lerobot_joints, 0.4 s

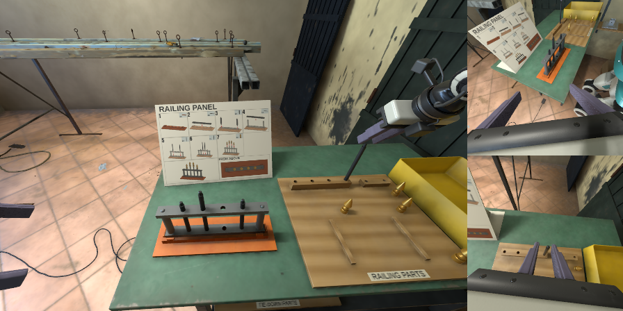R joints 103 68 -94 96 -101 68 -149, 598 -405 230, 57 -1 -82, -2 -100 0, 32. L joints 99 123 -85 130 126 -71 -47, 303 351 231, 43 -56 -71, -80 -61 0, 128. Torso joints 344. Base. Camera 156 -1 525, 78 -1 -63, -1 -100 0
{"right_j1.pos": 103.4, "right_j2.pos": 68.5, "right_j3.pos": -93.5, "right_j4.pos": 95.9, "right_j5.pos": -101.4, "right_j6.pos": 68.0, "right_j7.pos": -148.9, "right_grip.pos": 25, "left_j1.pos": 99.2, "left_j2.pos": 122.8, "left_j3.pos": -85.0, "left_j4.pos": 129.7, "left_j5.pos": 126.4, "left_j6.pos": -71.4, "left_j7.pos": -47.1, "left_grip.pos": 100, "t1.pos": 344.0, "forward.pos": 0.0, "left.pos": 0.0, "turn_left.pos": 0.0}

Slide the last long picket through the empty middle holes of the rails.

{"right_j1.pos": 102.5, "right_j2.pos": 68.8, "right_j3.pos": -93.7, "right_j4.pos": 95.0, "right_j5.pos": -102.5, "right_j6.pos": 67.0, "right_j7.pos": -148.6, "right_grip.pos": 25, "left_j1.pos": 99.3, "left_j2.pos": 122.7, "left_j3.pos": -85.0, "left_j4.pos": 129.7, "left_j5.pos": 126.4, "left_j6.pos": -71.4, "left_j7.pos": -47.1, "left_grip.pos": 100, "t1.pos": 344.1, "forward.pos": 0.0, "left.pos": 0.0, "turn_left.pos": 0.0}
